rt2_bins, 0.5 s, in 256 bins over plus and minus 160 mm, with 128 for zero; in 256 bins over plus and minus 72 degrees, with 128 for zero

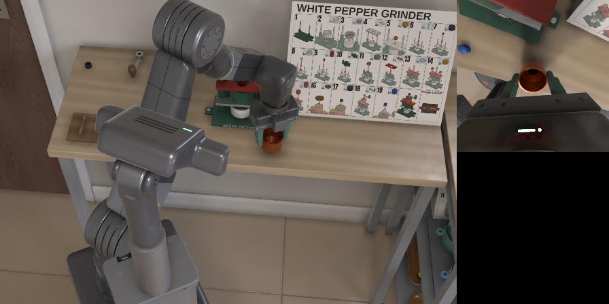R 259 -442 49, 0 0 -100, -7 -100 0, 57. Base. Camera -630 86 1372, 54 -25 -80, -41 -91 1

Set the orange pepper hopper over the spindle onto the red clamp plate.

0 131 129 160 128 128 136 145 128 128 128
